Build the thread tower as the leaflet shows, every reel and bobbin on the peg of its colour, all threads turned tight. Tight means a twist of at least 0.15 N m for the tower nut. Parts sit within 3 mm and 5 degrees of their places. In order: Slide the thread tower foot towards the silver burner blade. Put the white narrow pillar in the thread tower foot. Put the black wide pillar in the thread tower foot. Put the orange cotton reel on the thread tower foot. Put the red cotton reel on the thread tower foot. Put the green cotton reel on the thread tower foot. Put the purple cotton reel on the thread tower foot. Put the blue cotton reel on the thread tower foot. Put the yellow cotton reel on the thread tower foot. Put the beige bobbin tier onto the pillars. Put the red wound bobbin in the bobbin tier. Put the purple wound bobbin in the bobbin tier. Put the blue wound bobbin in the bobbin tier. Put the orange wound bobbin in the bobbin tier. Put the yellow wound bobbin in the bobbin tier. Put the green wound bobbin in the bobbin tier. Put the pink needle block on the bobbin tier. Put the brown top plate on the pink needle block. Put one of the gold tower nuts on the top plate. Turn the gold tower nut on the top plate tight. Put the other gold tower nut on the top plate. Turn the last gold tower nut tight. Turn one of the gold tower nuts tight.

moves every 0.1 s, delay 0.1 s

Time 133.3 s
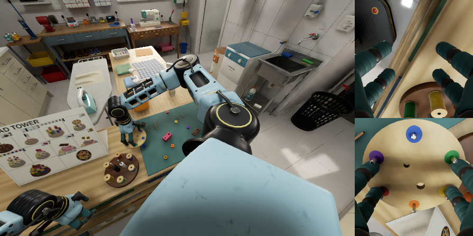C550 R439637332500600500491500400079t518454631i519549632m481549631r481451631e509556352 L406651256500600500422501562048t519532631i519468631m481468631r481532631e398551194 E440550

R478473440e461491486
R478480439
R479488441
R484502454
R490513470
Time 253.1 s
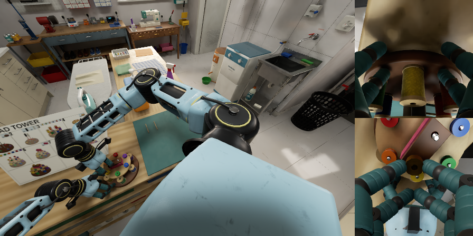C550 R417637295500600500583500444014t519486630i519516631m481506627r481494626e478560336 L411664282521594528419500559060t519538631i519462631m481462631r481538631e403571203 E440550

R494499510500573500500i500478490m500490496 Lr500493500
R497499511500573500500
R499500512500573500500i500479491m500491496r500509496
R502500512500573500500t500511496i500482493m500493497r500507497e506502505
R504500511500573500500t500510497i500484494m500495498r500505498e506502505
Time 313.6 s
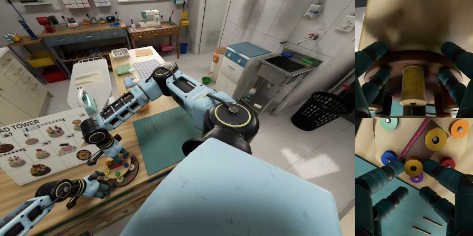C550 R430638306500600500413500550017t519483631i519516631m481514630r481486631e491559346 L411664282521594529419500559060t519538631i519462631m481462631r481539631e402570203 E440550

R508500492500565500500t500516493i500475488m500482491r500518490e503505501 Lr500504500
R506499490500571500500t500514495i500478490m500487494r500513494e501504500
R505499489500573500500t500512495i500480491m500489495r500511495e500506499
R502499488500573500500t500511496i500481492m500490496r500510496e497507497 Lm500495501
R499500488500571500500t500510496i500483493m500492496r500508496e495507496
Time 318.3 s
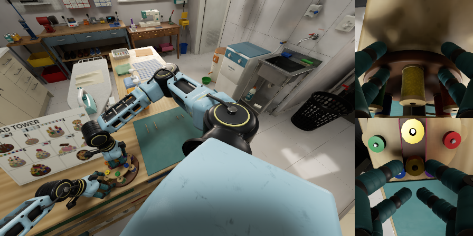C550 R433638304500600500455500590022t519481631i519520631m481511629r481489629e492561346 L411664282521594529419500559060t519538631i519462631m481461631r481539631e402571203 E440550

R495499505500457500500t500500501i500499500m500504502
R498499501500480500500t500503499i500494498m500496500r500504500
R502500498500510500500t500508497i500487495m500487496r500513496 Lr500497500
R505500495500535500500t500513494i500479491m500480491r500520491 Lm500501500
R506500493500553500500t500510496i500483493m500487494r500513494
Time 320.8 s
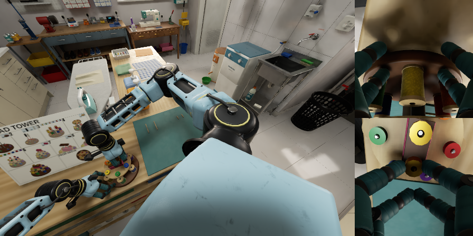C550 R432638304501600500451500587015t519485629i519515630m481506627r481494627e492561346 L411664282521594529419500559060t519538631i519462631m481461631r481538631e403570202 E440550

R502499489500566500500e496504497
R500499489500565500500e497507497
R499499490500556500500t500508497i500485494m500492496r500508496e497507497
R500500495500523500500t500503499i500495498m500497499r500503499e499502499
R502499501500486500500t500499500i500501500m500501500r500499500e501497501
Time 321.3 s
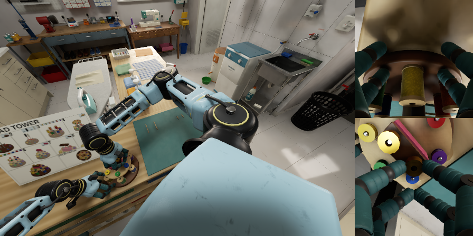C550 R433638300501600500535500594015t519485629i519516630m481506627r481494627e492563345 L411664282521594529419500559060t519538631i519462631m481461631r481538631e403570202 E440550

R502499506500456500500t500498500i500502500m500502500r500498500 Lm500505501
R502500509500441500500t500498500
R499500510500435500500
R497500510500434500500e501493502
R495500509500435500500t500501500e498493500 Lm500505500
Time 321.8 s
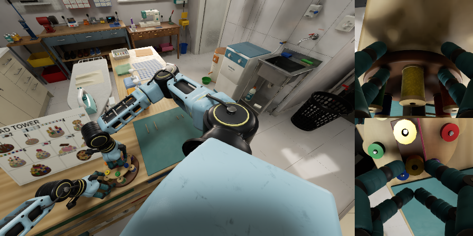C550 R433638303501600500473500596020t519483630i519519631m481508627r481492628e492562346 L411664282521594529419500559060t519538631i519462631m481461631r481539631e403571203 E440550

R494500507500440500500t500502501i500501500m500507503r500493503e496493499
R495500505500457500500m500507504 Lr500493500
R498500502500480500500t500502501
R501500499500510500500t500501500i500495499m500499500r500502500
R504500496500535500500t500506497i500487496m500489495r500511496 Lm500506501
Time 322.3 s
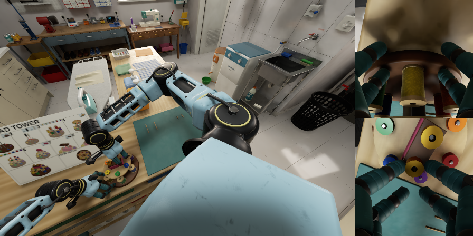C550 R431638305500600500422500562019t519484631i519519631m481514631r481486630e491560346 L411664282520594529419500559060t519538631i519462631m481462631r481539631e402570203 E440550

R506500493500553500500t500511495i500480492m500481491r500519492
R506500491500562500500t500511495i500481492e501504500
R504499490500566500500t500512495i500481492m500487494r500513494e499503499
R502499489500566500500t500511496 Lr500492499
R500499489500565500500r500512494
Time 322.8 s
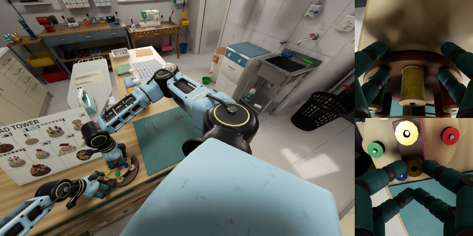C550 R433638302501600500486500599014t519485630i519516630m481506628r481495628e492561346 L411664282521594529419500559060t519538631i519462631m481461631r481539631e403570203 E440550

R499500490500556500500t500508497i500486495m500491496r500509496
R500500495500523500500t500503499i500495499m500497499r500503499 Lr500493500
R502500501500486500500t500499500i500501500m500501500r500499500e501498501 Lr500494500
R502499506500456500500t500497500i500503500m500503500r500497500
R502500509500441500500 Lr500495501
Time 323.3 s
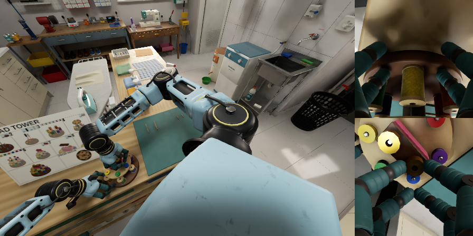C550 R433638301501600500525500597017t518484630i519518631m481507628r481493629e491563345 L411664282521594528419500559060t519538631i519462631m481462631r481537631e403571203 E440550

R499500510500435500500e501492502 Lm500506500
R497500511500434500500e501492502
R495500510500435500500t500501500e498493500 Lr500496500
R494500508500440500500t500502502i500496501m500506503r500494503e497495499
R495500505500458500500
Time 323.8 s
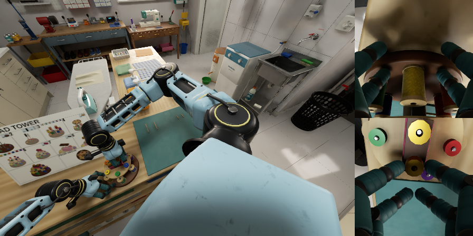C550 R432638305501600501440500580020t518483630i519519630m481509628r481491628e492561346 L411664282521594529419500559060t519538631i519462631m481462631r481537631e402570203 E440550

R497500502500480500500t500497501
R501500499500510500500t500502499i500496499m500498500r500503500 Lr500497501
R505500496500535500500t500508497i500490496m500490496r500511496
R506500493500553500500t500512495i500485493m500484493r500516493
R506500491500562500500t500510496m500488494r500512494e501504500
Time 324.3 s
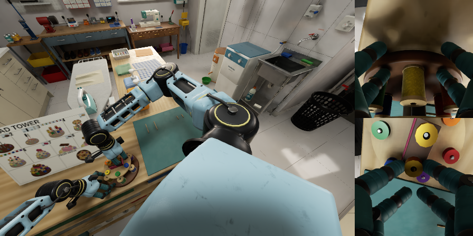C550 R432638305500600500437500577016t518484631i519516631m481509629r481492629e492560346 L411664282521594529419500559060t519538631i519462631m481462631r481537631e403571203 E440550

R504499490500565500500t500508497i500487495m500493497r500507497e499504499
R502499489500566500500t500507498i500488496m500494498r500506498e497503498 Lr500498500
R500499489500565500500r500505498
R498499490500560500500t501506498i500489496m500495498
R498500493500543500500t501504499i500491497m500497499r500503499 Lr500499501
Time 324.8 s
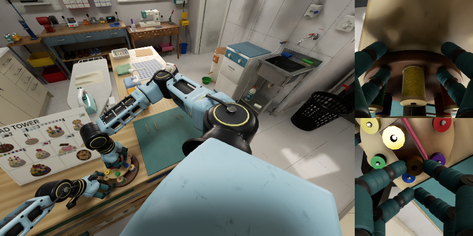C550 R433638301501600500522500598015t518485630i519516631m481506628r481494629e491562345 L411664282521594529419500559060t519538631i519462631m481462631r481537631e402570203 E440550

Rt501501500i500495499m500502501r500498501
hold
Ri500495498
hold
R499500500
Lm500505501r500499500
hold
R499500500
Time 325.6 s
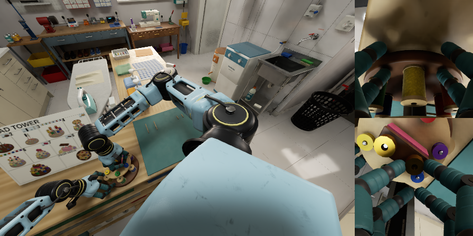C550 R432638300501600500549500587017t519484631i519518631m481508629r481492629e490564345 L411664282520594529419500559060t519538631i519462631m481463631r481537631e402570203 E440550

Lr500500501
R499501500 Lm500504500
hold
hold
R499500500
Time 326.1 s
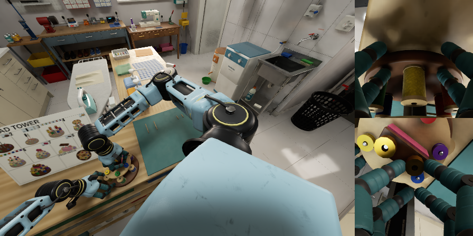C550 R432638300501600500549500587017t519484631i519518631m481508629r481492629e490564345 L411664282520594529419500559060t519538631i519462631m481463631r481537631e402570203 E440550

hold
Rt500501500i500497499 Lm500503501r500501500
Rt500501500i500499500
R500500501500494500500t500498500i500502500m500502500r500498500
R501500502500483500500t500496500i500504500m500505500r500495500
R502500504500468500500t500496500i500504500
R503500507500455500500t500498500i500502500m500507501r500492501e503493503
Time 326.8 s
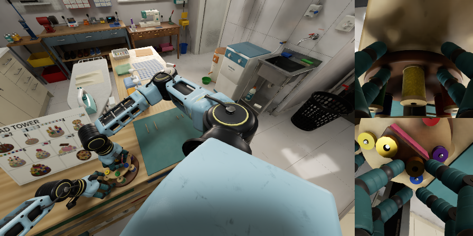C550 R432638300501600500539500592023t519481631i519520631m481511629r481490629e491564345 L411664282521594528419500559060t519538631i519462631m481462631r481537631e402570203 E440550

R502500509500446500500i500499500m500507501r500493501e503493503
R500500510500441500500m500506501r500493501e503493503 Lr500502500
R498499509500439500500e501492502 Lm500502500
R496499509500438500500m500503501
R496499508500443500500 Lr500502501
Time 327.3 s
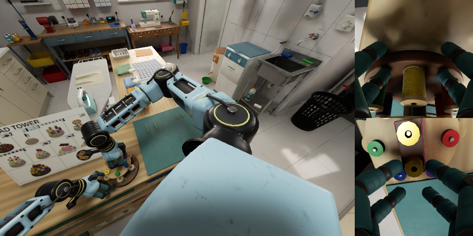C550 R432638304500600500464500593024t519480631i519520631m481518630r481481630e492561346 L411664282521594528419500559060t519538631i519462631m481463631r481538631e402571203 E440550

R495500506500450500500 Lm500502501
R496500504500463500500
hold
R499500501500491500500
Lm500501501
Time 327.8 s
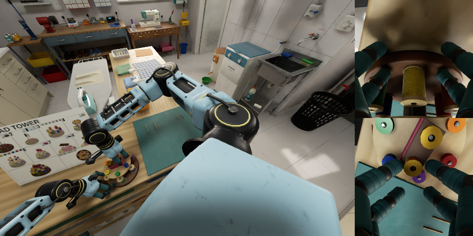C550 R431638306500600500419500559024t519480631i519520631m481520631r481481631e491560346 L411664282521594529419500559060t519538631i519462631m481463631r481537631e402570203 E440550

Lr500503501
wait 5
Lr500504500
hold
hold
R501500500500499500500 Lm500500501
Rt500505500i500495500m500495500r500504501
hold
R500500500500499500500t500505500i500495500m500495500r500504500
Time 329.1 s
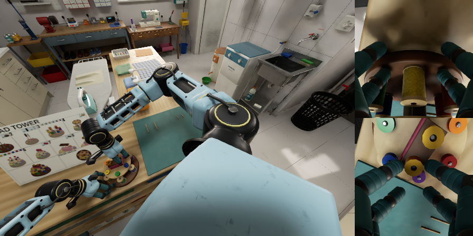C550 R431638306500600500418500558020t519482631i519518631m481518631r481482631e492560346 L411664282521594528419500559060t519538631i519462631m481463631r481537631e402570203 E440550

Rt500500499i500499500m500495500r500505500 Lr500505501
Rt500499500m500495500r500506500 Lm500499500
Ri500500499m500495500
Rm500495500r500505500
Rm500495500r500506500
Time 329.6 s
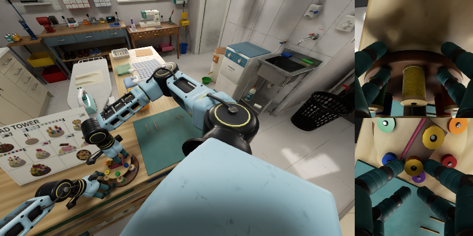C550 R431637306500600500418500557020t519482631i519518631m481511631r481489631e492560346 L411664282521594529419500559060t519538631i519462631m481463631r481537631e402570203 E440550

Rm500495500
Rt500502500i500499500m500499500r500501500
Rt500513495i500483494m500485492r500515492 Lm500499501
Rt500522490i500469484m500472481r500529481
R500500500500501500500t500528484i500460474m500464471r500536471 Lr500506500
R501500500500507500500t500526485m500465472
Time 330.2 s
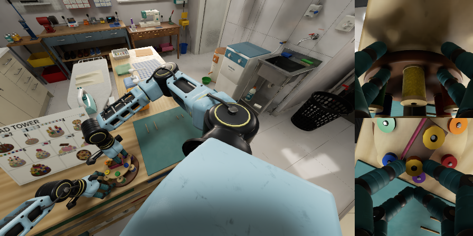C550 R431638306500600500418500557015t519485631i519516631m481505630r481495630e492560346 L411664282520594529419500559060t519538631i519462631m481462631r481537631e402570203 E440550

R502500499500513500500
R503499499500519500500t499525486m500466473
R503499499500521500500t499525487e500499500 Lm500498501
R503499498500522500500 Lr500506501
R502500498500520500500
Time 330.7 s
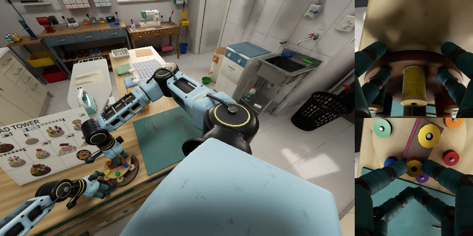C550 R431638305500600500429500570013t518486630i519515631m481505630r481495630e492561346 L411664282521594529419500559060t519538631i519462631m481463631r481538631e402570203 E440550

R502500499500515500500
Lr500507501
hold
Lm500497501
R500499500 Lr500507500
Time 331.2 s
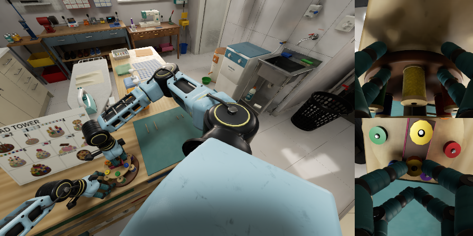C550 R432638305500600501443500582013t518486630i519515630m481505630r481495630e492561346 L411664282521594529419500559060t519538631i519462631m481463631r481538631e402571203 E440550

hold
R500499500499503500500
R501500499499509500500
R501500498500514500500
R502499498500517500500 Lm500496501
R501499498500515500500
R501500499500510500500 Lr500508500
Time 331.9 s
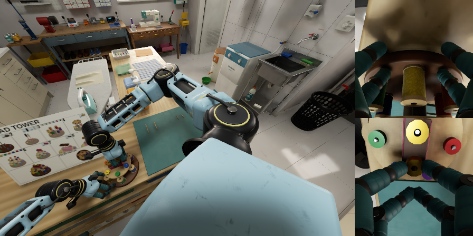C550 R432638304500600500454500589013t517486630i519515630m481505630r481495630e492561346 L411664282521594528419500559060t519538631i519462631m481463631r481538631e402571203 E440550

hold
Rt502524487i499462474
Lm500496500
Ri499462474
R500499500500502500500i499462474
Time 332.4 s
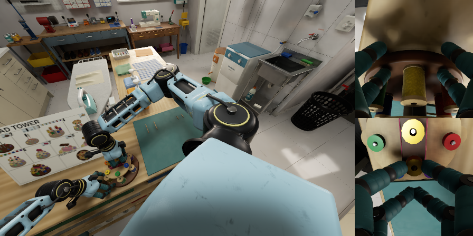C550 R432638304500600500461500592013t518486630i519515630m481505630r481495630e492562346 L411664282521594528419500559060t519538631i519462631m481463631r481538631e402571203 E440550

R500499499500508500500i499462474
R501499498500514500500i499462474e499498500 Lm500495501
R501500497500519500500i499462474
R501500497499521500500i499462474
R500499496499522500500i499462474 Lr500509501
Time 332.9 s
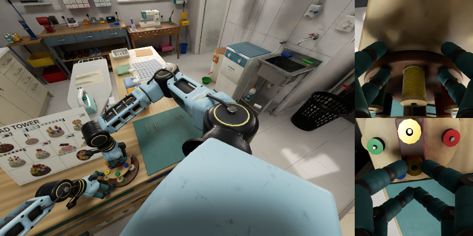C550 R433638303500600500472500596013t519486630i519515630m481505630r481495630e492561346 L411664282521594529419500559060t519538631i519462631m481462631r481538631e402570203 E440550

R500499497500521500500i499462474
R500499497500515500500i499462474
Ri499462474
Rt500524488i499462473
R500500500i498461473 Lm500494501r500509500
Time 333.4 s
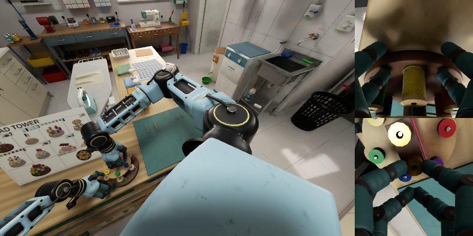C550 R433638302501600500496500600013t519486630i519515630m481505630r481495630e492562346 L411664282521594529419500559060t519538631i519462631m481463631r481537631e402570203 E440550

R500500500500501500500i498461473
Ri498461473
R500500499500505500500i498462473 Lr500510500
R500500498500511500500i498462473
R500500497500517500500i498462473
R500500497500520500500i498462473
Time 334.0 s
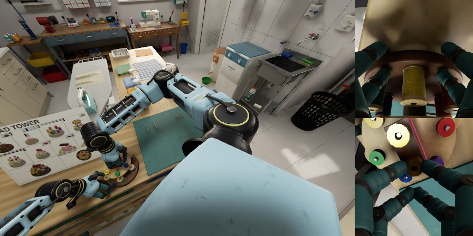C550 R433638302501600500501500600013t518486630i519515630m481505630r481495630e492562346 L411664282521594529419500559060t519538631i519462631m481462631r481537631e402570203 E440550

R500499496500521500500i498462473 Lr500510500
R500499496500522500500i498462473e498499499
R500500497500519500500i498462473
Ri498461473
Ri498461473 Lr500511500
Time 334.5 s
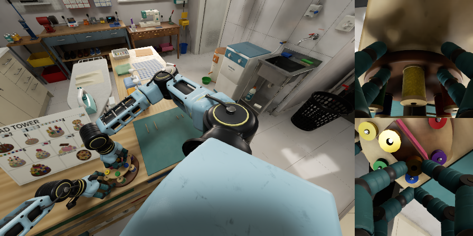C550 R433638301500600500529500596013t517486630i519515630m481505630r481495630e491563345 L411664282521594529419500559060t519538631i519462631m481462631r481537631e402570203 E440550

Ri498462473 Lm500493500
Ri497461473
Rt502524488i497461473
R500500499500502500500i497461473
R500500499500507500500i497461473
R499500498500513500500i497461473
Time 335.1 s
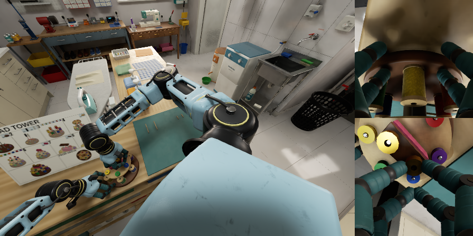C550 R433638301500600500533500594013t518486630i519515630m481505630r481495630e491563345 L411664282520594529419500559060t519538631i519462631m481462631r481538631e402570203 E440550

R499500497500518500500i497461473
R499500497500519500500i497461473 Lr500511500
R499500498500514500500i497461473
Ri497461473 Lr500512500
R500500499500504500500i497461473 Lm500493501
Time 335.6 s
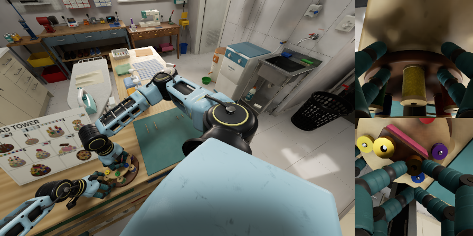C550 R432638300500600500552500586013t518486630i519515630m481505630r481495630e491564345 L411664282520594529419500559060t519538631i519462631m481462631r481538631e402570203 E440550

Ri497461473
Ri497461473
Ri496461473 Lr500511499
Rt501513495i498478489m500481489r500520489
Rt500499500i500499500m500500501r500499500 Lm500493501
Rt500498500i500502500m500502500r500498500 Lr500496500
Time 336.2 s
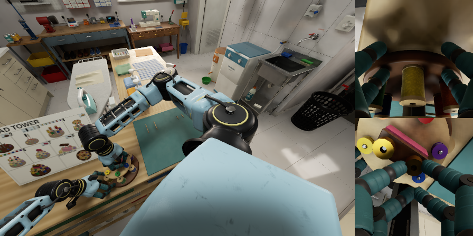C550 R432638299500600500553500585013t518485630i519515630m481505630r481495630e491564344 L411664282521594528419500559060t519538631i519462631m481461631r481546631e403571203 E440550

Rt500496500i500504500m500504500r500496500 Lr500491501
Rt500495500i500505500m500511500r500489500
Rt501494500i500506500m500511500r500489500 Lm500495501r500494500
Rt501498500i500503500m500510500r500490500 Lr500495500
Rt501501500i500499500m500506500 Lr500494500
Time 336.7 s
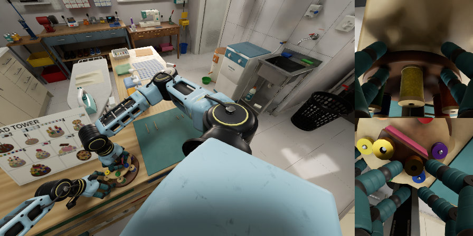C550 R432638299500600500554500584026t518479631i519521631m481514631r481486631e491564344 L411664282521594528419501558060t519538631i519462631m481461631r481542631e403571203 E440550

R501499500500494500500 Lm500496501r500494500
R502499502500482500500 Lr500493500
R503499504500468500500
R503500507500454500500e501492502 Lm500497501r500492500
R502500508500445500500
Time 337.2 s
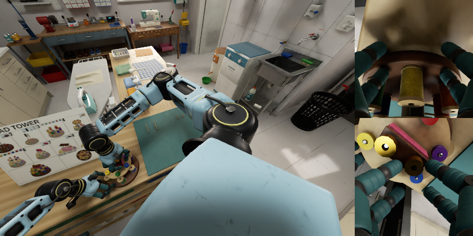C550 R433638300500600500540500592024t519480631i519520631m481520631r481480631e492564345 L411664282521594528419501558060t519538631i519462631m481460631r481541631e403571203 E440550

R501500509500440500500 Lr500492500
R499499508500442500500 Lm500498501r500491500
R498499507500449500500
R498499505500463500500 Lm500499501r500490500
R499500503500478500500
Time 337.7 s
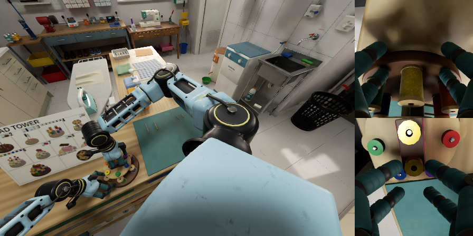C550 R433638303501600500463500593024t519480631i519520631m481520631r481480631e493561346 L411664282521594528419501558060t519538631i519462631m481460631r481540631e403571203 E440550

Lr500490499
Lm500500501r500489499
hold
Lm500501501
hold
Lr500489500
Lm500502501
R501499499
Lm500503501
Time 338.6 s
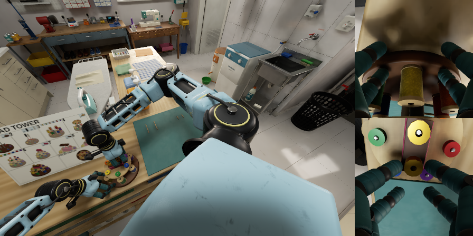C550 R432638304501600500446500584024t519480631i519520631m481520631r481480631e493561346 L411664282521594528419500558060t519538631i519462631m481460631r481539631e403570203 E440550

Lr500489499
hold
Lm500503500r500488499
Lm500504500
hold
R500500499500499500500 Lm500505501
R500500500500498500500t500504500i500496500m500496500r500504500
Lr500488499
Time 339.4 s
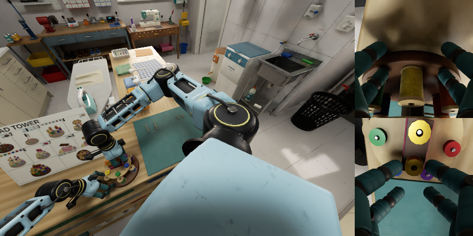C550 R432638304501600500446500584024t519480631i519520631m481520631r481480631e493561346 L411664282521594529419500558060t519538631i519462631m481460631r481539631e403570203 E440550

Ri500496500 Lm500506501
Rt500504500i500496500m500496500r500504500
Rt500499500i500501500m500496500r500504500 Lr500487499
Ri500501500 Lm500506500
Rm500496500r500504500 Lm500507500
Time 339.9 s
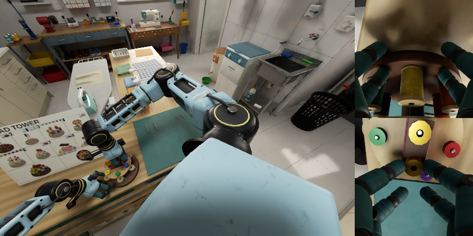C550 R432638304501600500445500583017t519484631i519517631m481515631r481486631e493561346 L411664282521594528419500558060t519538631i519462631m481461631r481538631e403570203 E440550

Rm500496500r500504500
Lr500492500
Rm500496501r500504501
Rm500496501r500504501 Lr500493500
Rt500499500m500496500r500504500 Lr500494500
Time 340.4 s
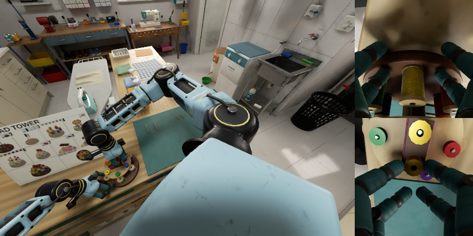C550 R432638304501600500445500583020t519482631i519518631m481510631r481491631e492561346 L411664282521594528419500559060t519538631i519462631m481462631r481535631e403571203 E440550

Rt500504499i500493498m500493497r500507497
Rt500515495i500476490m500479488r500521488 Lr500495500
Rt500504501i500500501m500497500r500503500 Lr500496500
Rt500505498i500490496m500490495r500510495 Lr500496501
Rt500515493i500475487m500476485r500525485 Lr500497501
Rt500524486i500461474m500464471r500536471 Lm500506500r500498501
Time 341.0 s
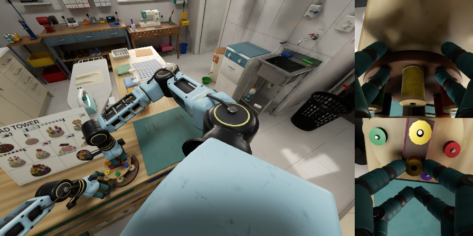C550 R432638304501600500445500583016t519485631i519516631m481506631r481494631e492561346 L411664282521594529419500559060t519538631i519462631m481462631r481535631e402570203 E440550

R500500499500501500500m500464471r500536471
R500499499500506500500t500524487i500461474m500464471r500537471 Lr500499501
R501499498500513500500r500536471
R501499497500518500500e499498500 Lr500500501
R501499497500521500500
